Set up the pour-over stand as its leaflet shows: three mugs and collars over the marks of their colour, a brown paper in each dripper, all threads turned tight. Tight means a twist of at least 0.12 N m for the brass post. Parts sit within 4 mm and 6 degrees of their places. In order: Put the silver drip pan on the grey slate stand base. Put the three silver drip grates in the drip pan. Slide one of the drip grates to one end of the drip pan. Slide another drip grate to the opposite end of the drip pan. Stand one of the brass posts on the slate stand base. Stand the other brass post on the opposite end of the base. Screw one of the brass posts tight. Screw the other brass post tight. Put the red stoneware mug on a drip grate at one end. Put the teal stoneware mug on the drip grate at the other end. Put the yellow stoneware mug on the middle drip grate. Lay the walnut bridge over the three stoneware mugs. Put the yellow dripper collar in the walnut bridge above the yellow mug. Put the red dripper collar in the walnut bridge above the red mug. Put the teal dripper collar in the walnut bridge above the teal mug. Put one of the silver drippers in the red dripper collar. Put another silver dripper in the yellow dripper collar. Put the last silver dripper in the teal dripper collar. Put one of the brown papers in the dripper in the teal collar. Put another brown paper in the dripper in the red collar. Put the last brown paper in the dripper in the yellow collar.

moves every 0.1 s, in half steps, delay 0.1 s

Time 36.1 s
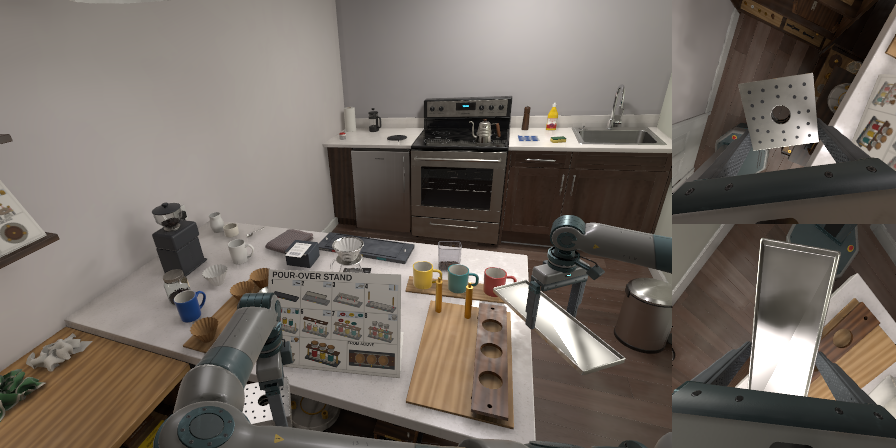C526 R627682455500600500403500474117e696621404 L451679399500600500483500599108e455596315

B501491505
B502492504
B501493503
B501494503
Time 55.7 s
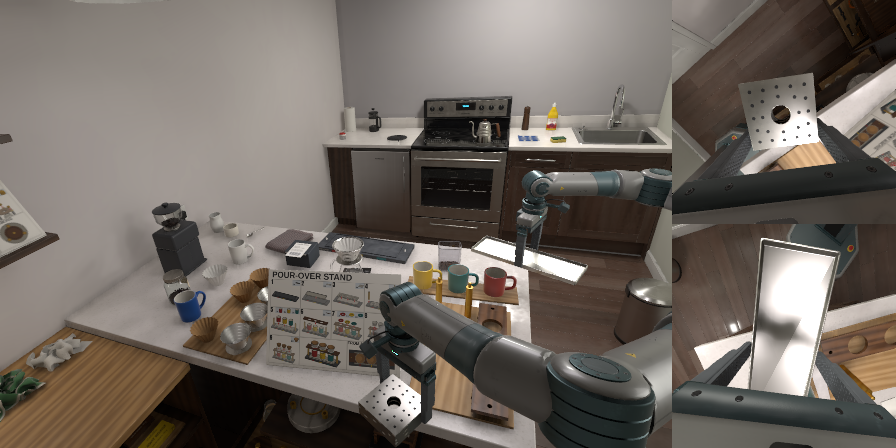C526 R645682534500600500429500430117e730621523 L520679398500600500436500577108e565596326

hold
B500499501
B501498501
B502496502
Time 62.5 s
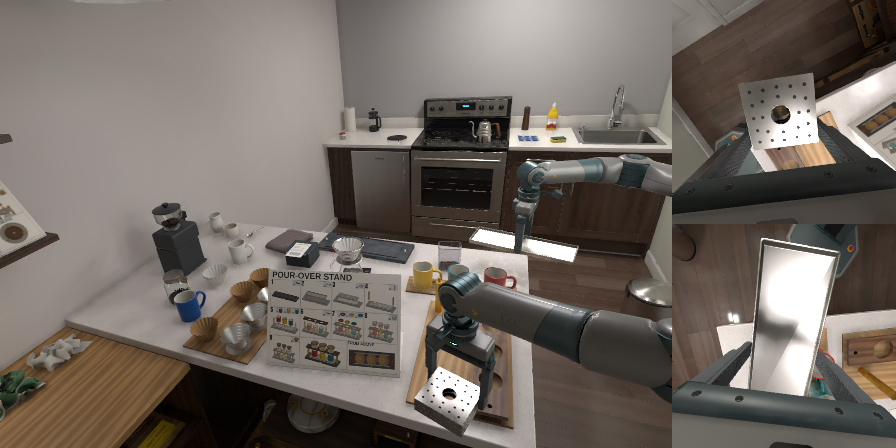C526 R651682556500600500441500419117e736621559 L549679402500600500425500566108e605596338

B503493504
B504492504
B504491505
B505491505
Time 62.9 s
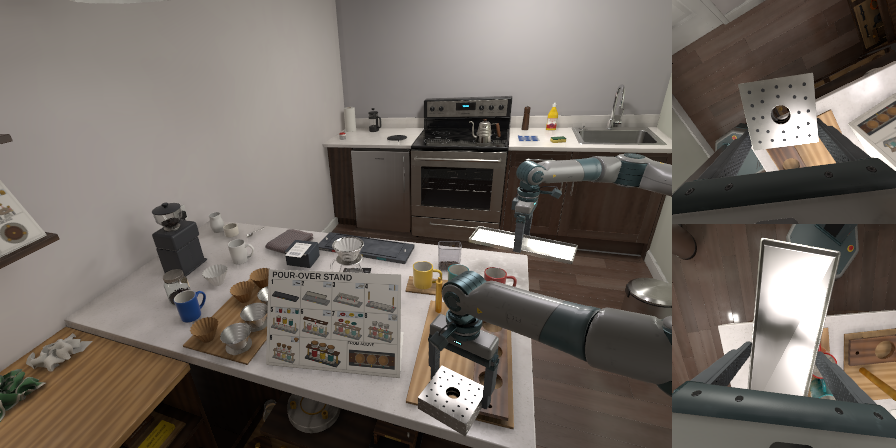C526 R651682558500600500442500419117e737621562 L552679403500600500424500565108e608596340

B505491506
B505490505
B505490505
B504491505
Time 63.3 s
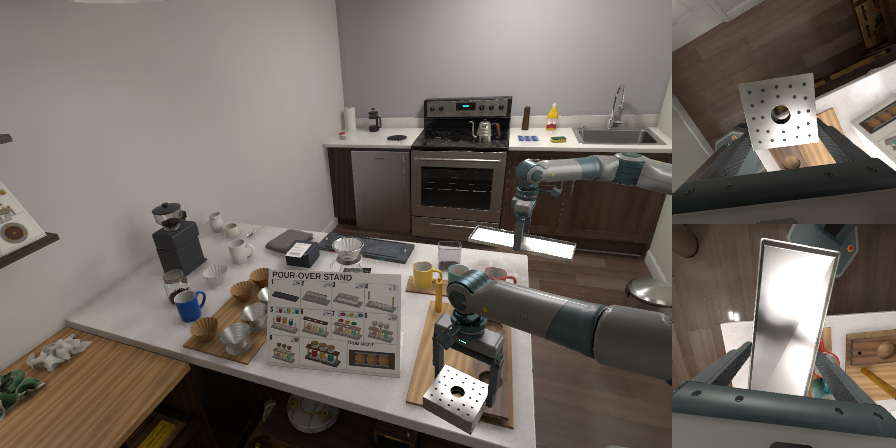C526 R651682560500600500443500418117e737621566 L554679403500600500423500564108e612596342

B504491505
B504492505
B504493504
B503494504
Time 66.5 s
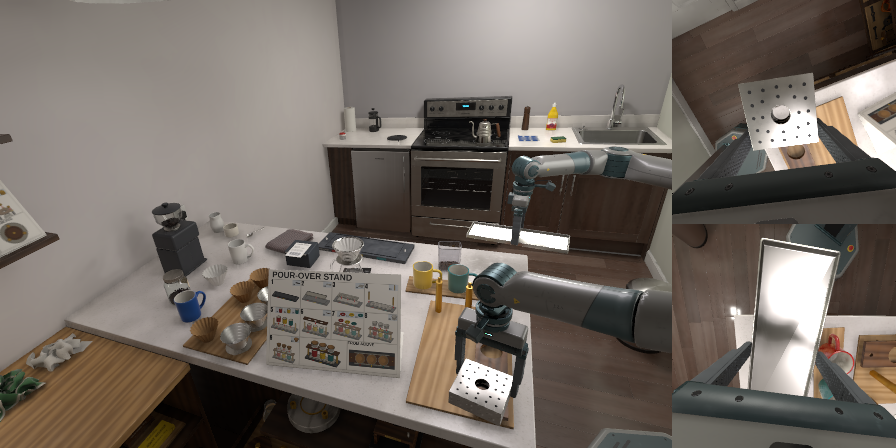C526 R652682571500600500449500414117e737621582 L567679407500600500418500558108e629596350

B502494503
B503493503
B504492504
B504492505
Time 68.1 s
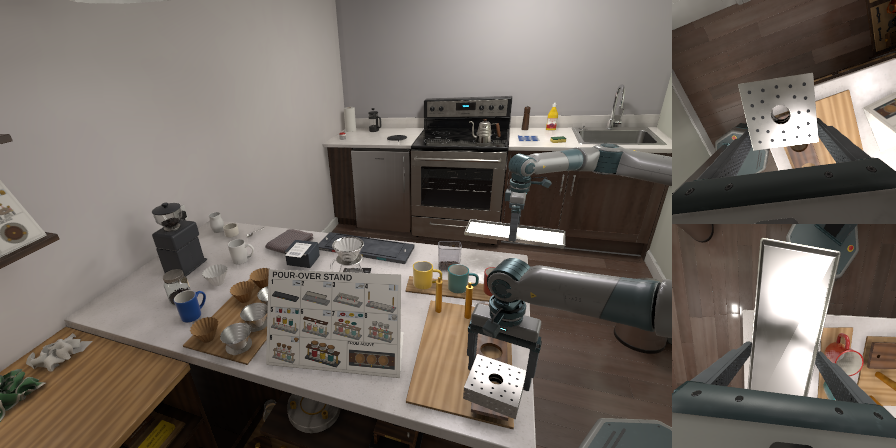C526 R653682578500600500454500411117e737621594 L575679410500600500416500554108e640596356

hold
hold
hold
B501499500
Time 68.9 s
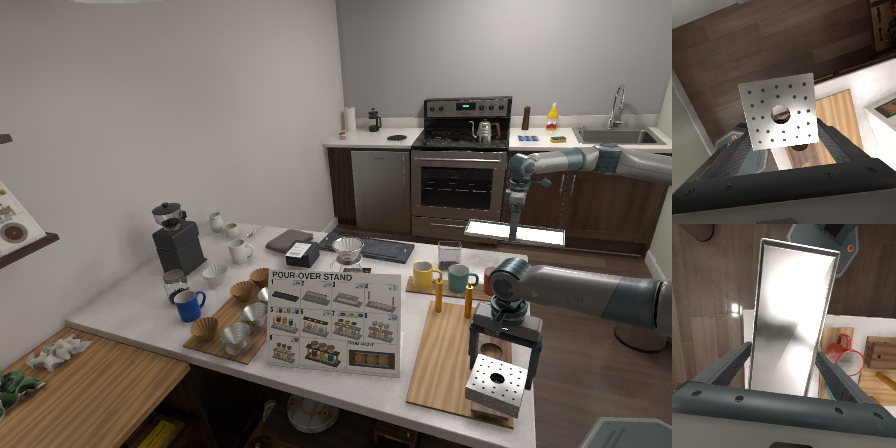C526 R653682578500600500454500411117e737621595 L576679410500600500416500553108e641596356

B501497502
B501497502
B502497501
B502496502
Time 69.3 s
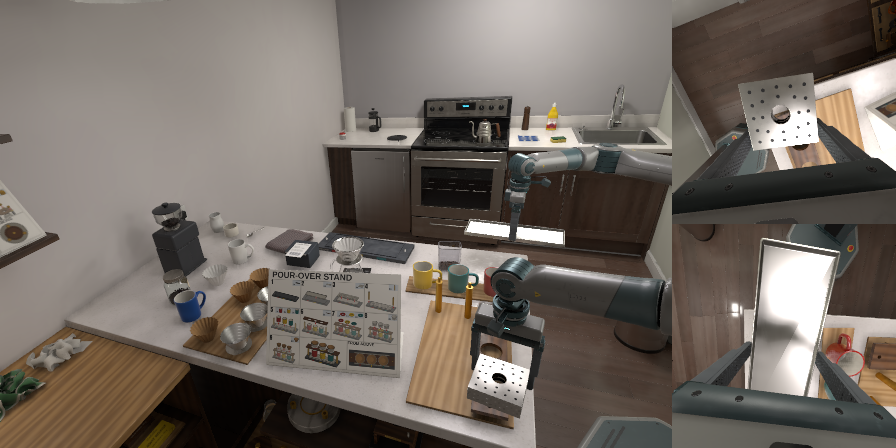C526 R653682579500600500455500411117e737621596 L577679410500600500415500553108e642596357

B502495503
B502495503
B503495502
B503495503
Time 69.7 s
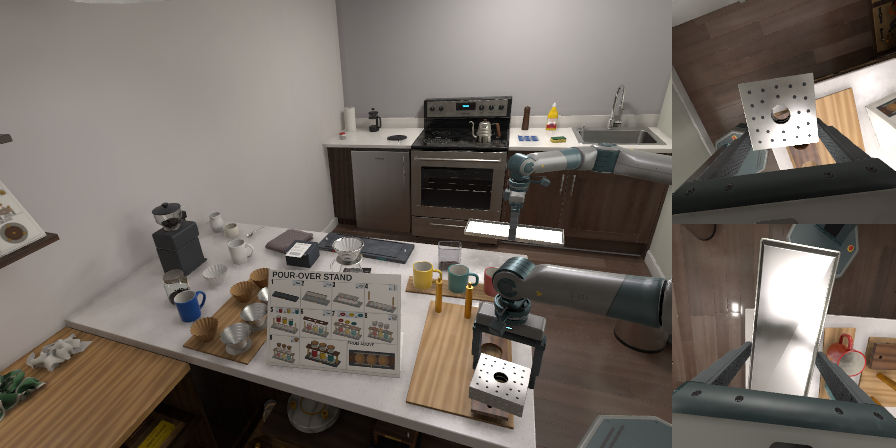C526 R653682580500600500455500411117e737621597 L579679411500600500415500552108e644596358

B503495503
B503494503
B503493503
B503493504
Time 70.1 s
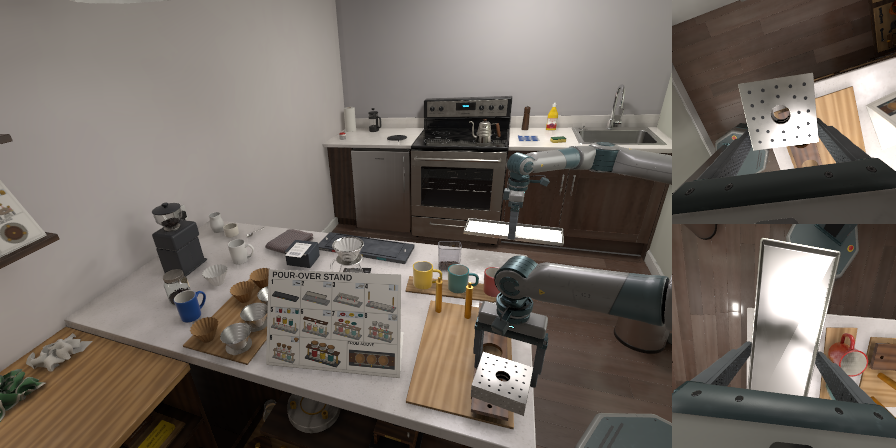C526 R653682581500600500456500410117e737621600 L580679412500600500414500552108e646596359

B503493504
B504493505
B504492505
B504492505
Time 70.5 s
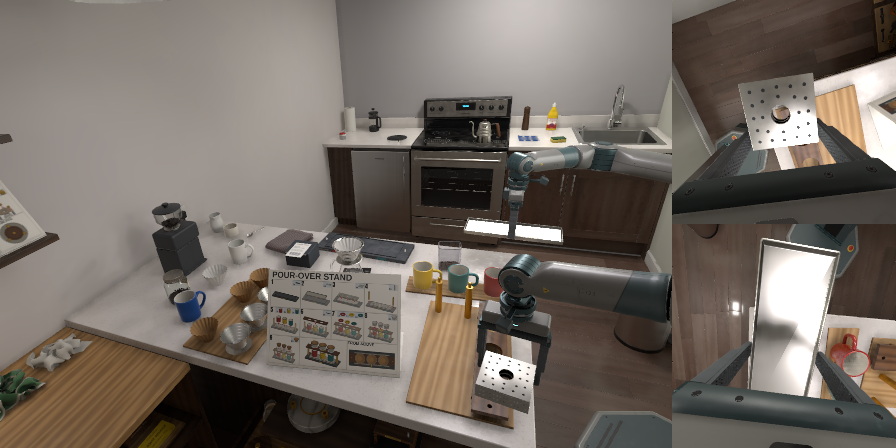C526 R653682583500600500457500410117e736621602 L582679412500600500414500551108e649596361

B504491504
B504491505
B505491505
B505491505
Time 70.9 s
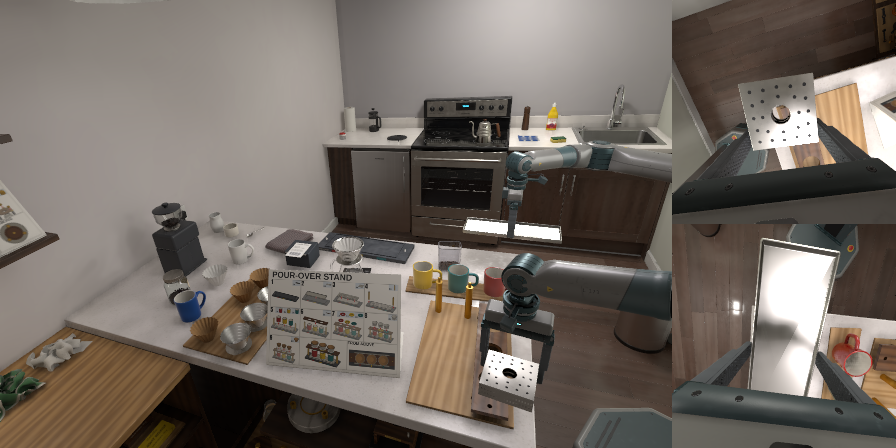C526 R653682585500600500458500409117e736621606 L584679414500600500413500549108e652596363

B505490505
B505490506
B505490506
B505490506
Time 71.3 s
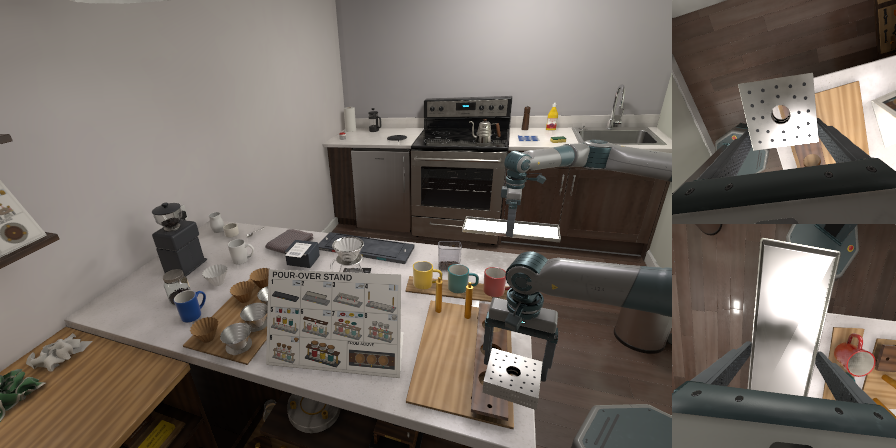C526 R652682587500600500460500408117e735621609 L587679415500600500412500548108e655596365

B505489506
B506488506
B506488507
B506488507
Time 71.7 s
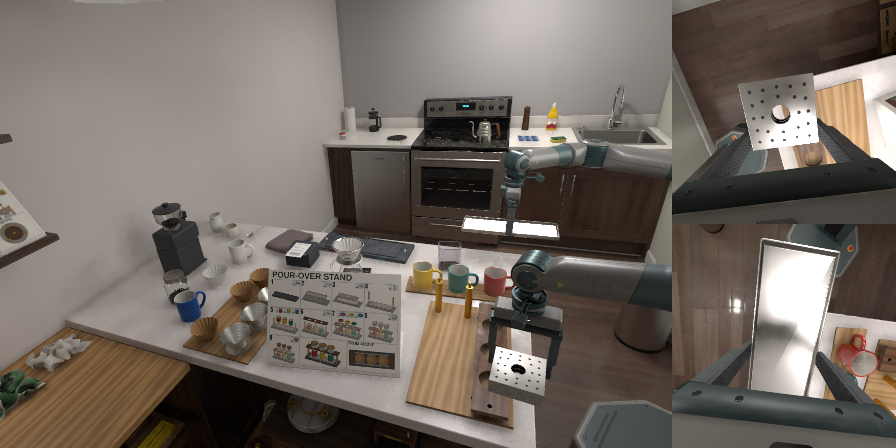C526 R653682590500600500461500408117e735621613 L590679416500600500411500547108e659596368

B506488507
B506488507
B506488507
B506487507
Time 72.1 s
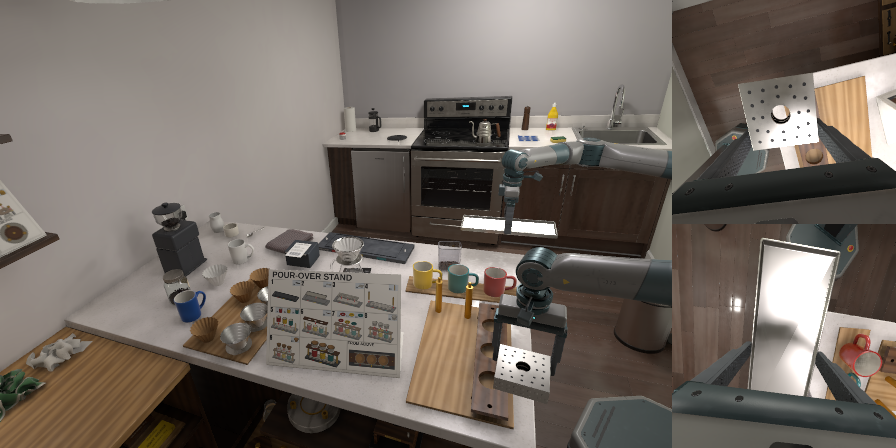C526 R652682593500600500463500407117e734621618 L593679418500600500410500544108e663596371

B506487507
B507486507
B507486507
B507486508
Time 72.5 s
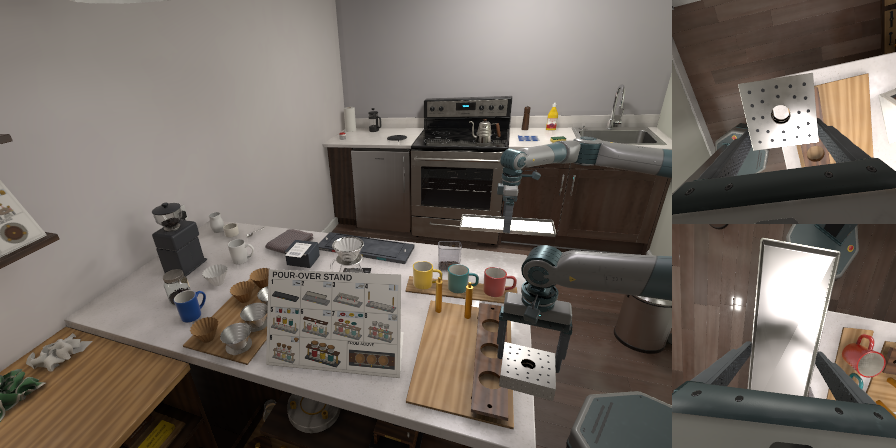C526 R652682596500600500465500406117e734621623 L597679420500600500410500543108e668596375

B507486508
B507486508
B507486508
B507486509
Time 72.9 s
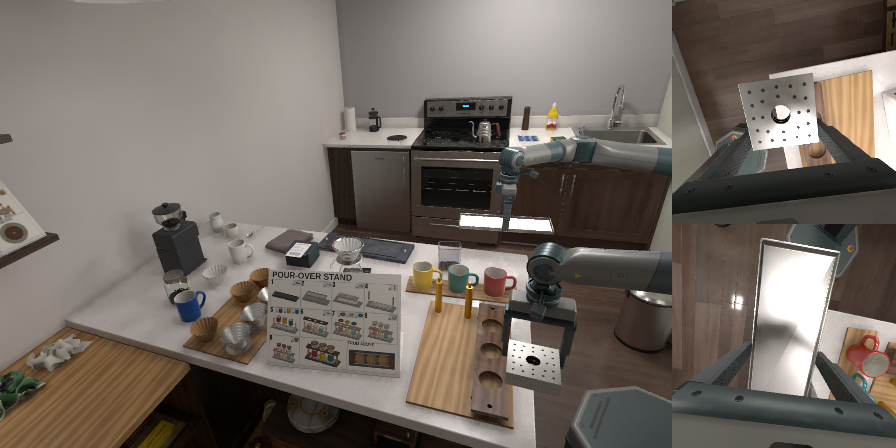C526 R652682600500600500468500405117e732621628 L600679422500600500409500541108e672596378

B507485509
B507485508
B508485508
B508484509
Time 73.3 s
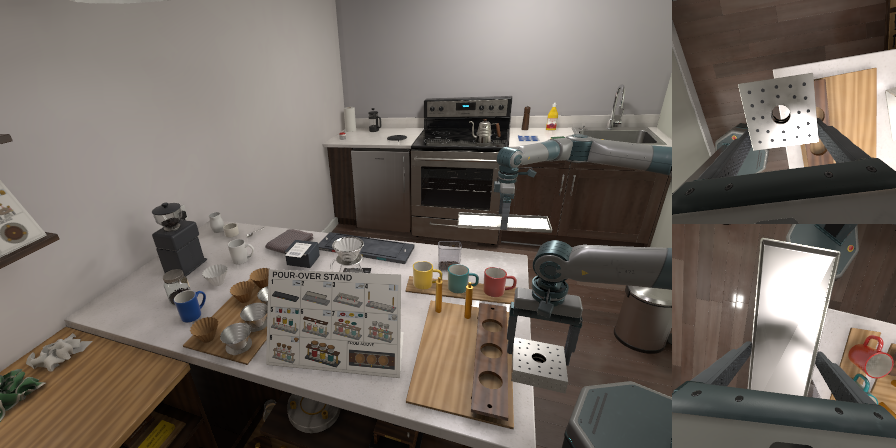C526 R651682602500600500470500405117e731621633 L604679424500600500408500539108e677596382

B508484509
B508484509
B508485509
B508484509
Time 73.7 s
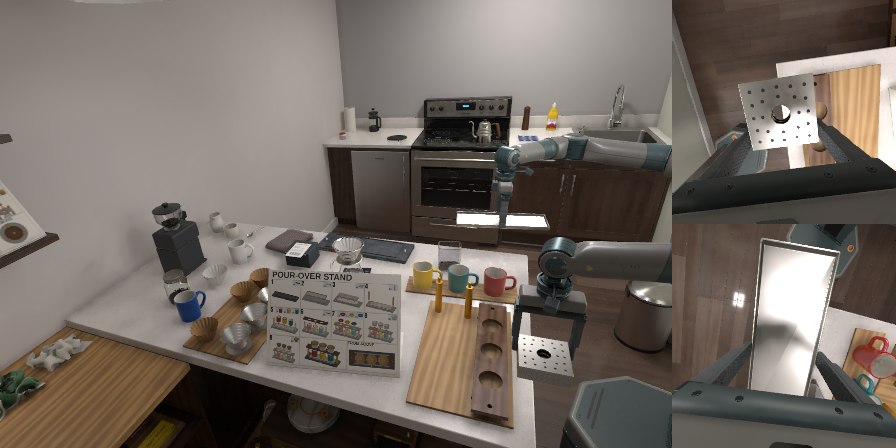C526 R650682606500600500472500404117e730621639 L608679427500600500407500536108e682596386

B508484509
B508484509
B508484509
B508483509
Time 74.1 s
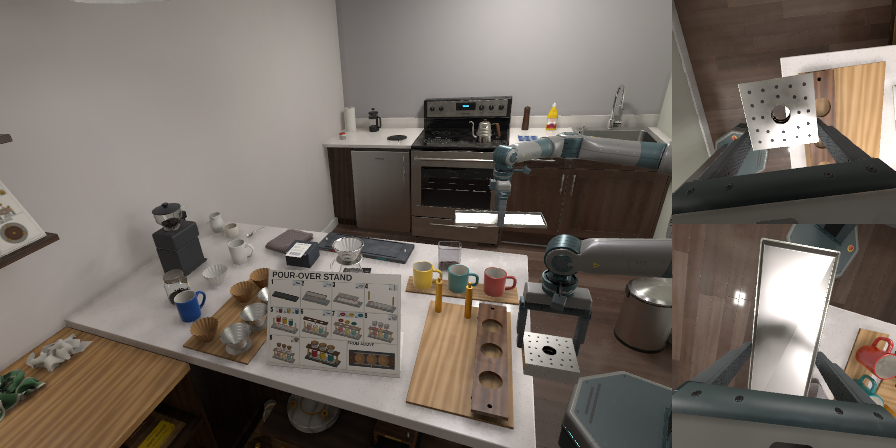C526 R650682610500600500475500403117e728621645 L612679429500600500406500534108e687596391

B508483509
B508483509
B508483509
B508483510
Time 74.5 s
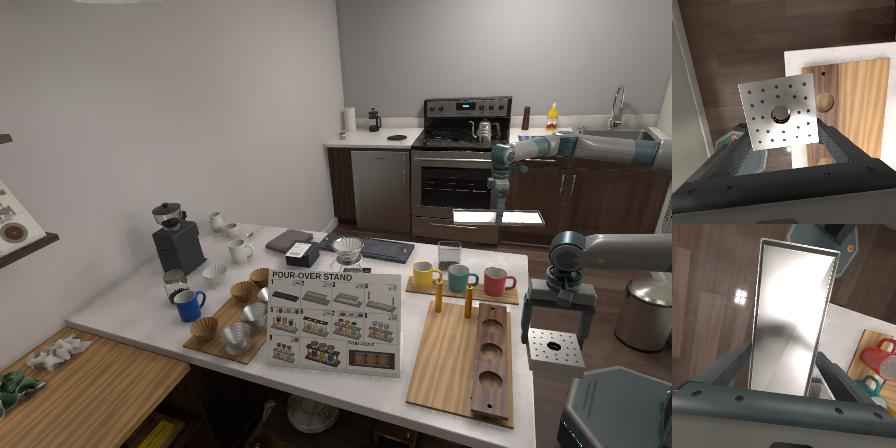C526 R649682614500600500477500403117e726621651 L616679432500600500405500531108e692596396

B509484510
B509484509
B508483509
B508483510
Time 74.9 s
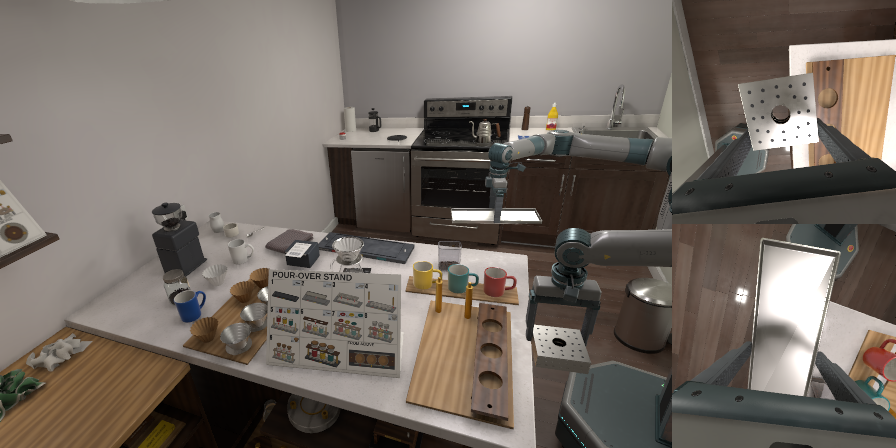C526 R648682617500600500480500402117e724621656 L619679435500600500404500529108e697596401

B508483510
B509483509
B508482509
B509483510
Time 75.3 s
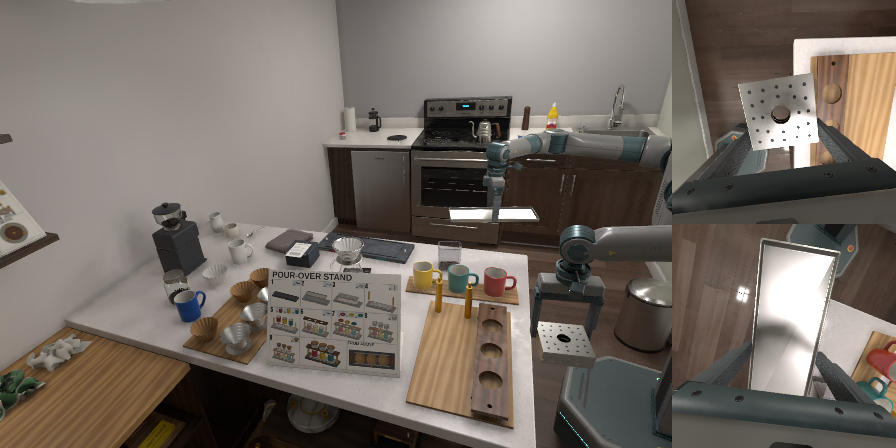C526 R647682621500600500482500402117e722621662 L624679438500600500403500526108e702596406

B508483510
B509483510
B508483509
B509483509
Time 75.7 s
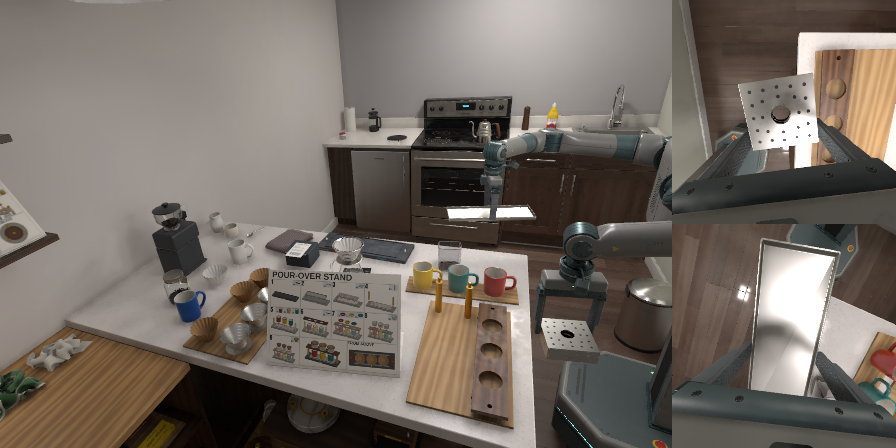C526 R645682625500600500486500401117e720621668 L628679442500600500403500523108e707596412

B508483509
B508483510
B508483510
B509483510
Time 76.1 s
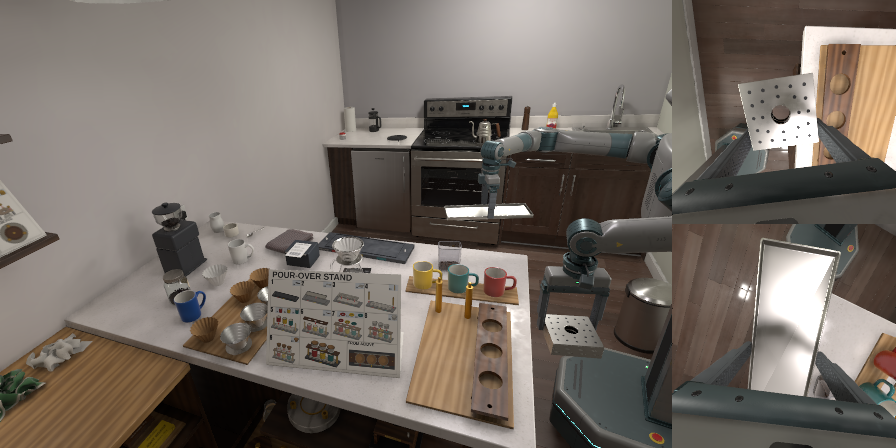C526 R644682629500600500488500401117e717621674 L632679445500600500402500520108e712596417

B509483509
B508484509
B508484509
B508484509
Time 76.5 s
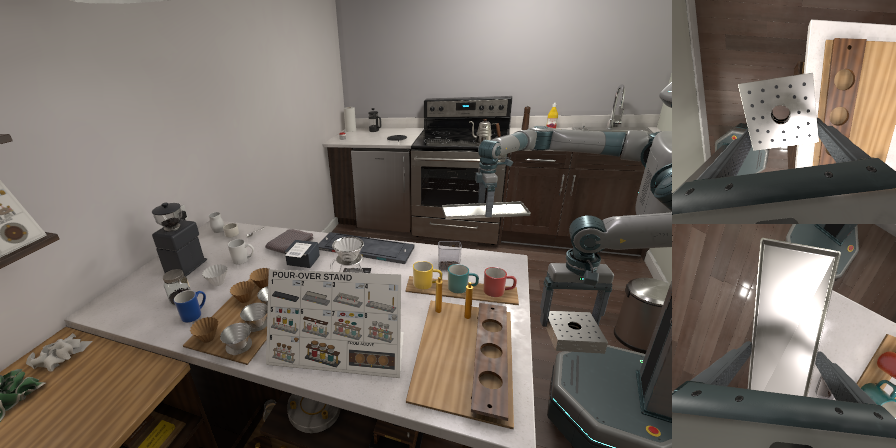C526 R643682633500600500491500400117e715621680 L635679448500600500402500518108e716596423

B508483509
B508484509
B508484509
B508484509
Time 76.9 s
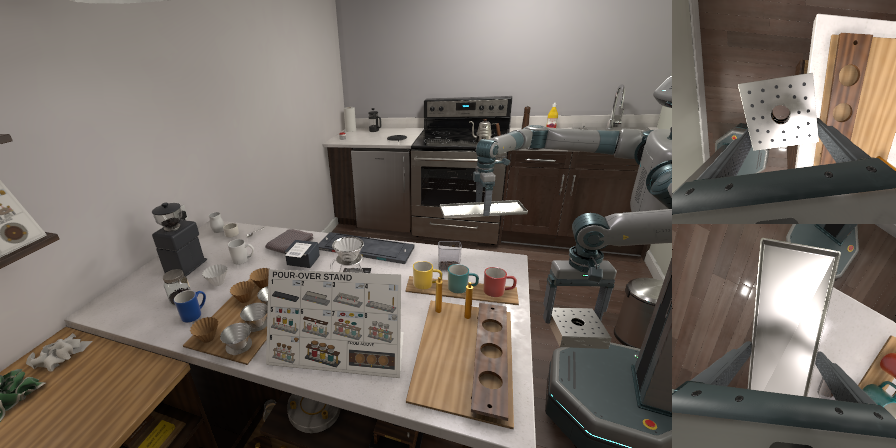C526 R642682636500600500493500400117e712621685 L638679451500600500401500515108e720596428

B508484509
B508484509
B508484509
B507484509
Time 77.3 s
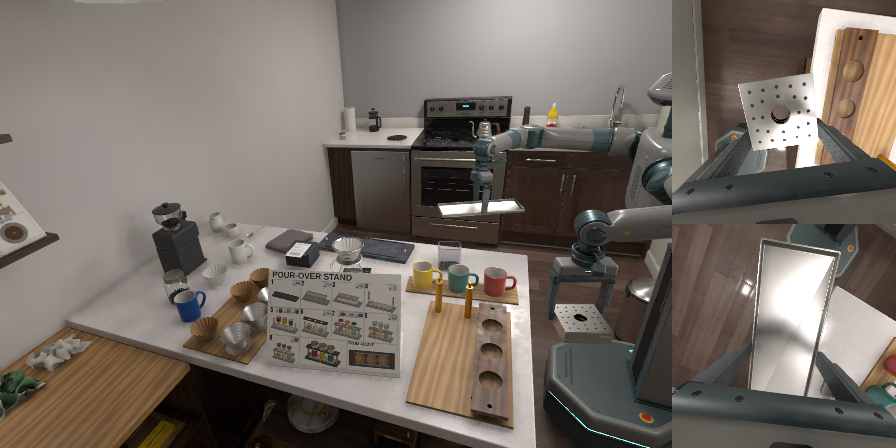C526 R640682639500600500496500400117e709621690 L642679455500600500401500513108e724596434

B507485509
B507485508
B508485508
B508486508
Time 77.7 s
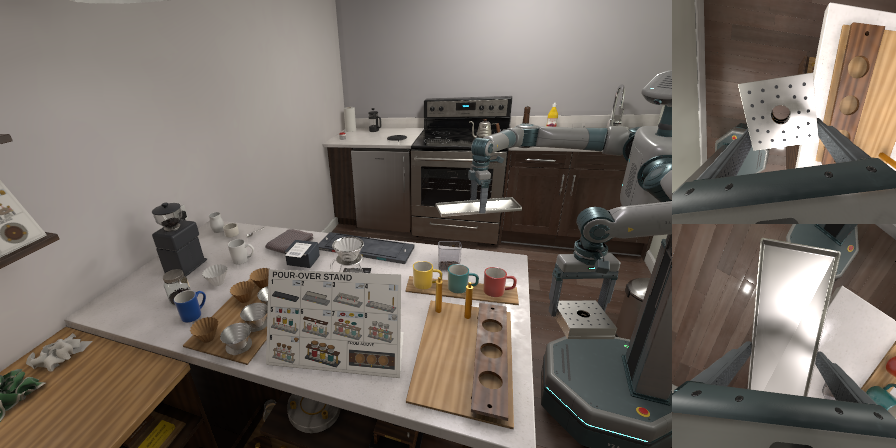C526 R639682643500600500498500400117e707621695 L645679458500600500401500510108e727596439

B507486508
B507486508
B507486508
B507486508
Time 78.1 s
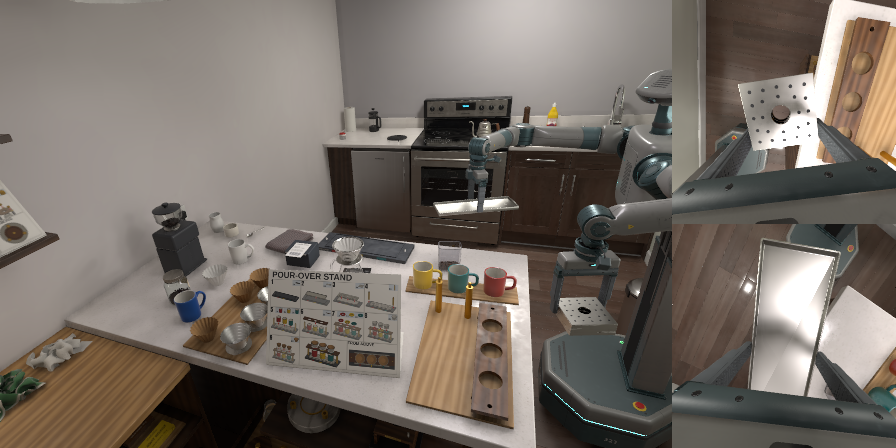C526 R637682646500600500501500400117e704621700 L648679462500600500400500508108e730596444

B506486508
B507486508
B507487507
B507487507
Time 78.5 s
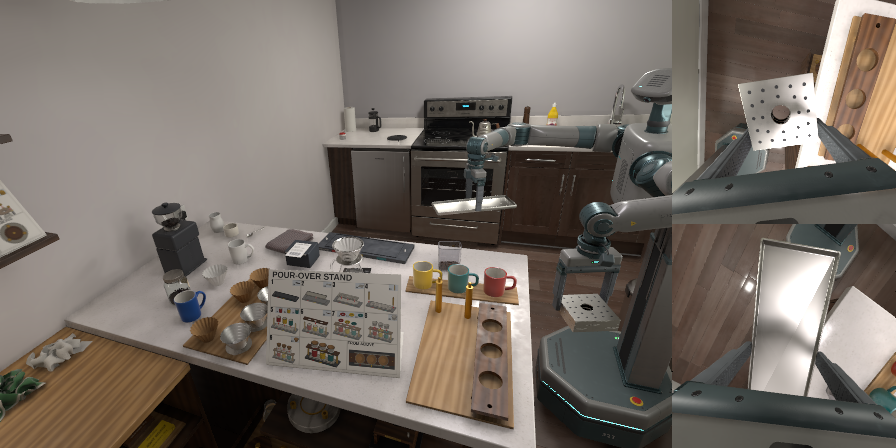C526 R635682649500600500503500400117e701621704 L651679465500600500400500505108e733596449

B506488507
B506488507
B506488507
B506488507
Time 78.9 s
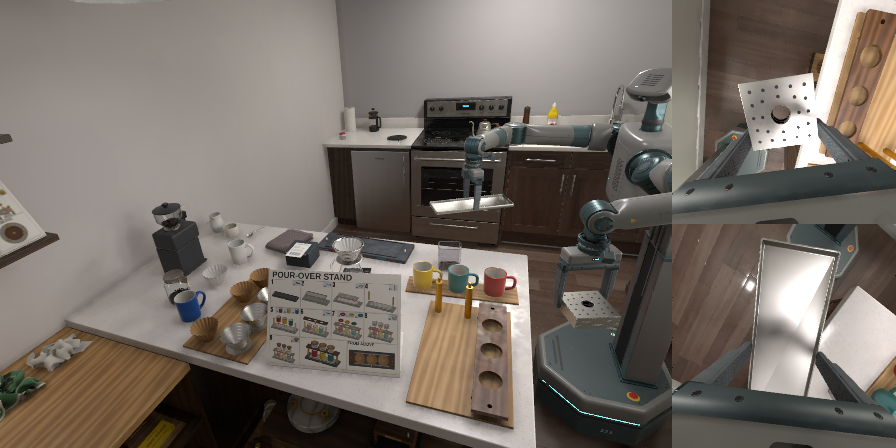C526 R634682651500600500505500400117e698621708 L652679467500600500400500504108e736596454

B505488506
B505488506
B505489506
B506490506
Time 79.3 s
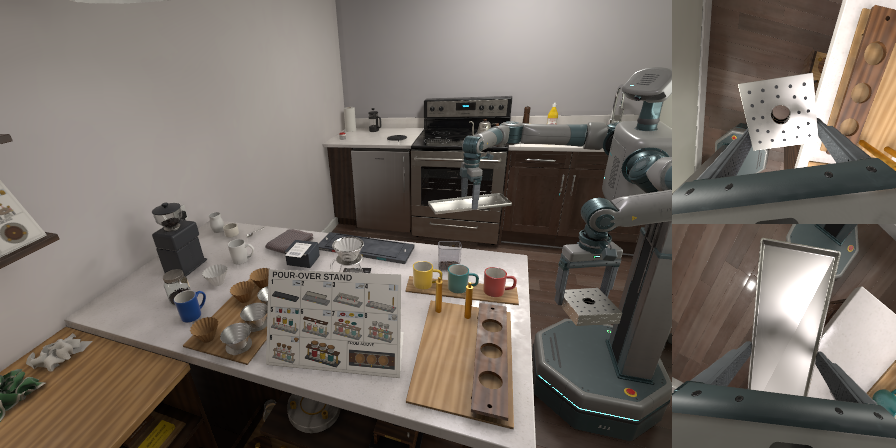C526 R633682654500600500507500400117e696621711 L655679470500600500400500502108e738596458

B505490506
B505490506
B505490506
B505490505
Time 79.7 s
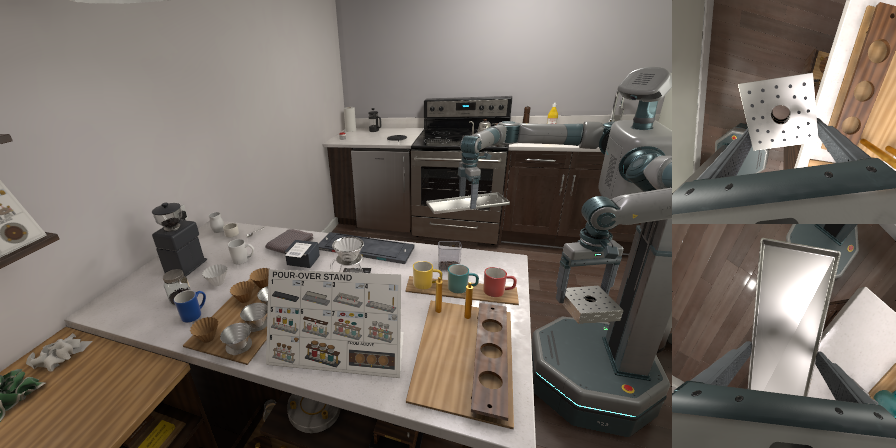C526 R631682655500600500509500400117e694621714 L656679472500600500400500500108e740596462

B504490505
B504491505
B504492505
B504492504
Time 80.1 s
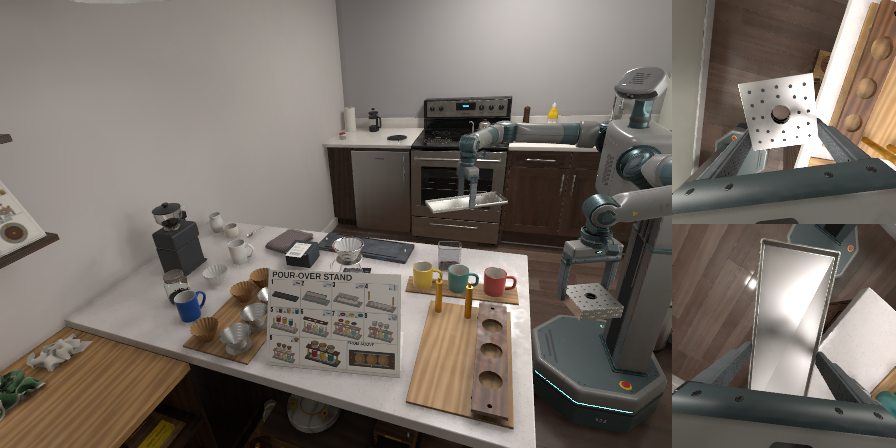C526 R630682658500600500510500401117e692621717 L658679475500600500400500498108e742596465

B504492504
B504493504
B504493504
B503493504
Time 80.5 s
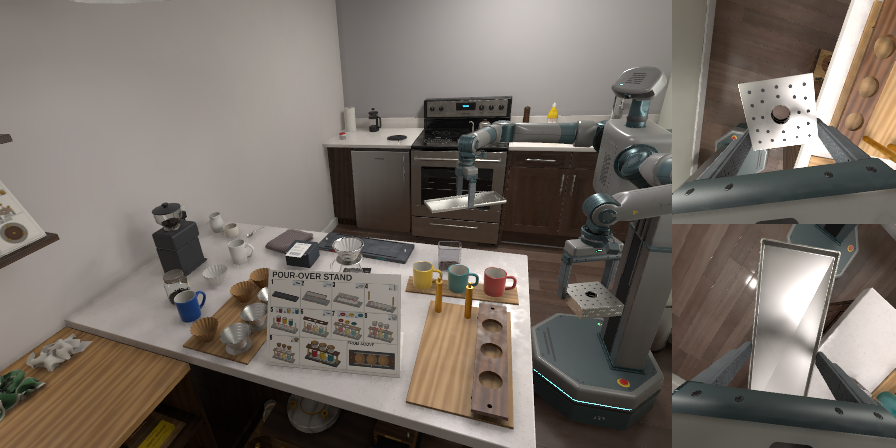C526 R629682659500600500511500401117e690621719 L659679477500600500400500497108e743596468

B503493504
B503494504
B503494503
B503495503
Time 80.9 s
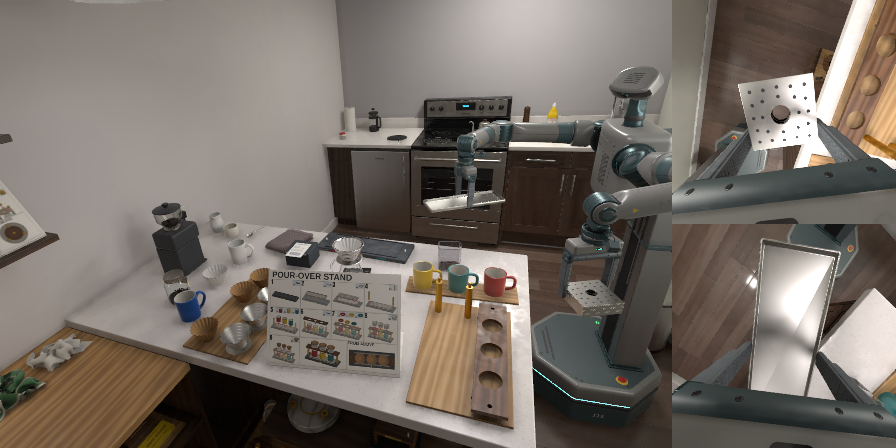C526 R629682660500600500512500401117e689621721 L661679478500600500400500496108e745596470

B503495503
B502495503
B502496502
B502496502
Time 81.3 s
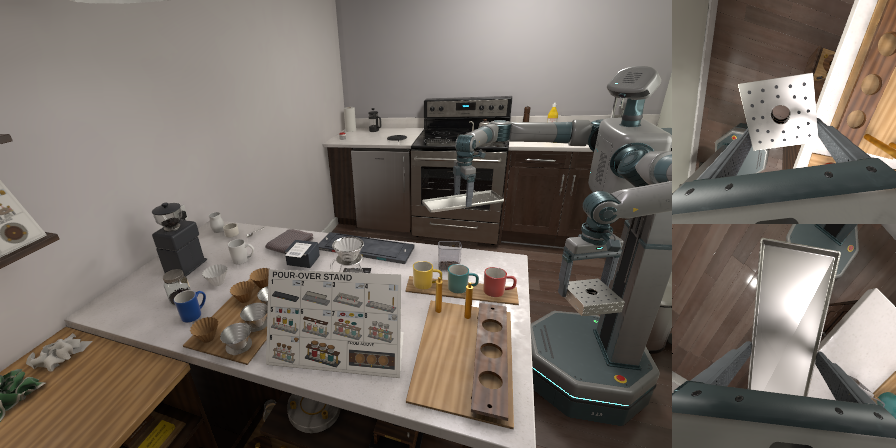C526 R628682661500600500513500401117e688621722 L661679479500600500400500496108e745596472

B502497502
B501497502
B501497501
B501497501
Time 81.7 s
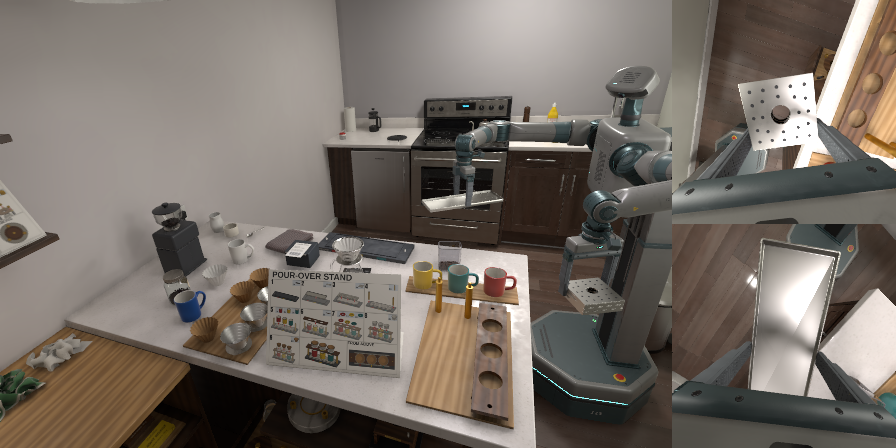C526 R627682662500600500514500401117e687621723 L662679480500600500400500495108e746596473

hold
B501499501
B501498501
hold
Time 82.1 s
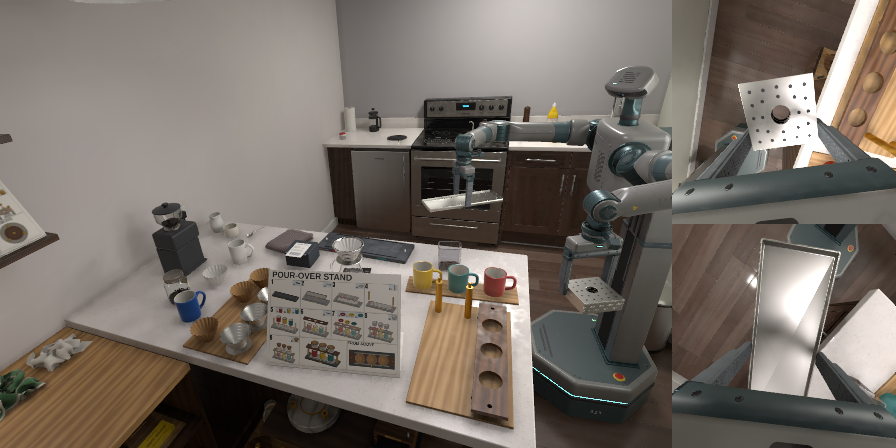C526 R627682662500600500514500401117e687621724 L662679481500600500400500495108e746596474

hold
hold
hold
hold
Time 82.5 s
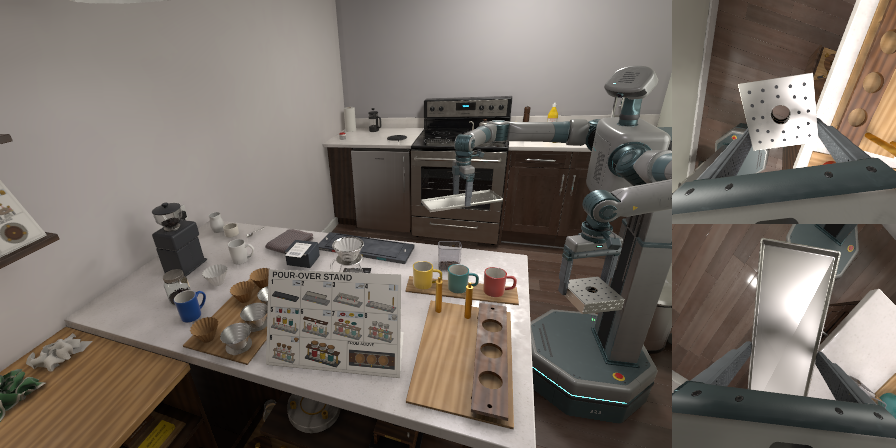C526 R627682662500600500514500401117e687621724 L662679481500600500400500495108e746596474

B503498502
B508493506
B516487511
B524481516
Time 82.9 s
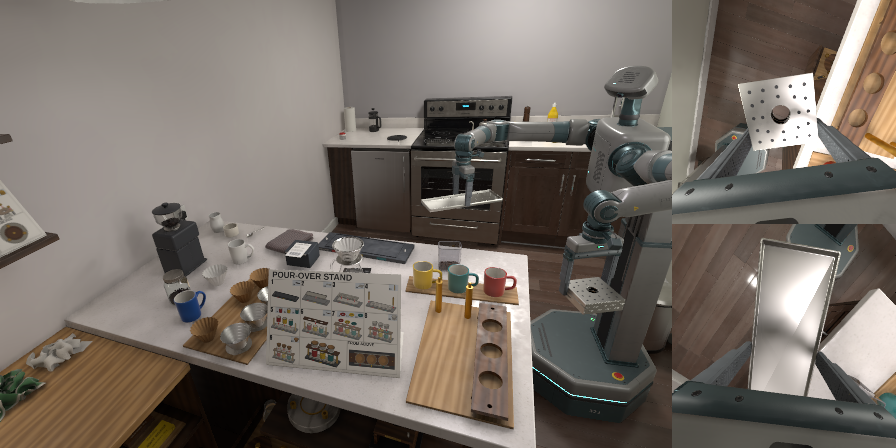C526 R625682662500600500516500401117e683621726 L663679481500600500400500493108e746596477

B531475520
B537470525
B543466529
B548463532
